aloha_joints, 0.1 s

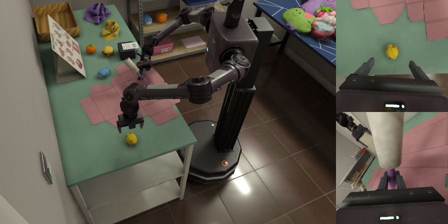R joints 34 62 -60 93 -26 33 -100, 511 -148 867, 28 89 -35, 67 -45 -59, 20. L joints 105 42 -122 71 -65 26 -139, 592 300 925, 4 -19 -98, -99 -17 0, 100. Torso joints 722. Base. Camera 564 1160 2015, -12 -65 -75, -99 14 4
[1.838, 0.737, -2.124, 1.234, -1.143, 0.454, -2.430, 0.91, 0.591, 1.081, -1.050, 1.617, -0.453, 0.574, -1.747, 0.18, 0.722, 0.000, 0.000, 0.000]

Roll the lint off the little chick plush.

[1.817, 0.714, -2.140, 1.208, -1.123, 0.470, -2.488, 0.91, 0.592, 1.081, -1.050, 1.616, -0.454, 0.574, -1.747, 0.00, 0.721, 0.000, 0.000, 0.000]
